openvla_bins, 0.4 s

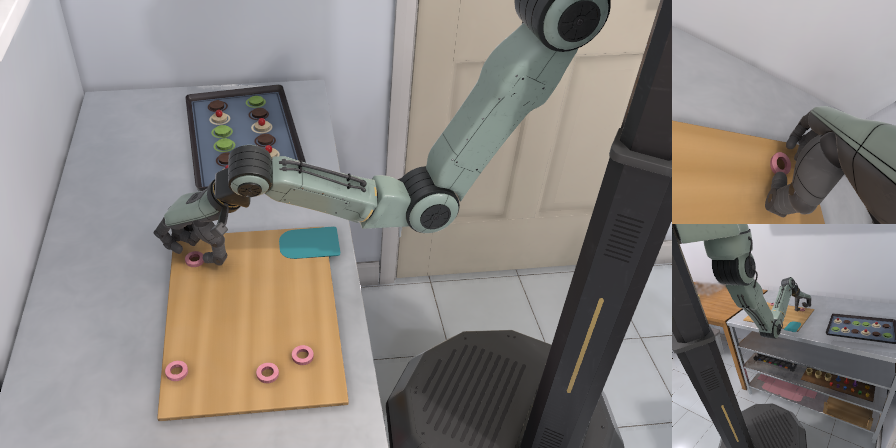R -269 62 1398, -2 74 67, -93 -26 26, 27, tips 22 24 129, 22 89 130, 8 52 89, -13 48 80. Base. Camera 1796, 0 -75 -67

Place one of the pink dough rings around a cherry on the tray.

128 134 133 128 128 128 55 128 130 127 128 126 128 128 128 128 128 128 128 128 128 128
